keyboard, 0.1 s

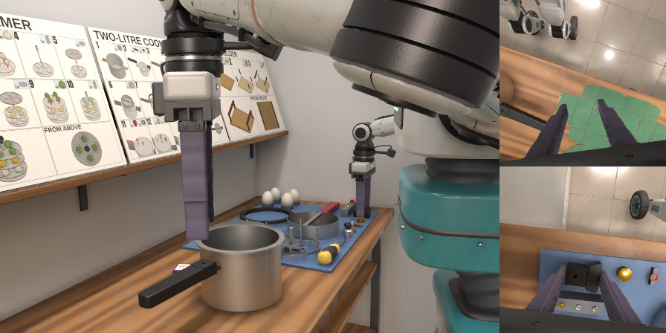R 363 387 1393, 0 100 0, -48 0 -87, 59. L -61 143 491, 0 100 0, 0 0 -100, 55. Base. Camera 412, 0 16 99, 100 3 0

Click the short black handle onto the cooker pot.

R> z12
